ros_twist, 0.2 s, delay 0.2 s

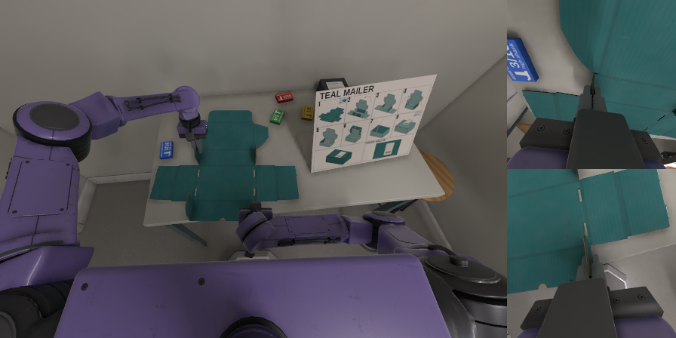R 311 -17 32, 52 -3 -85, -4 -100 0, 7. L 561 198 42, -21 2 -98, -4 -100 -1, 7. Base. Head -2 61. Camera 115 -3 676, 48 -2 -88, -4 -100 0

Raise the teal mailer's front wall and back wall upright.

right_twist: {linear: {x: 0.050, y: 0.000, z: 0.021}, angular: {x: 0.07, y: 1.13, z: -0.01}}
right_gripper: {position: 0.000}
left_twist: {linear: {x: -0.052, y: 0.002, z: 0.029}, angular: {x: -0.04, y: -0.95, z: 0.00}}
left_gripper: {position: 0.000}
cmd_vel: {linear: {x: 0.000, y: 0.000}, angular: {z: 0.00}}
head: {pan: 0.00, tilt: 0.00}
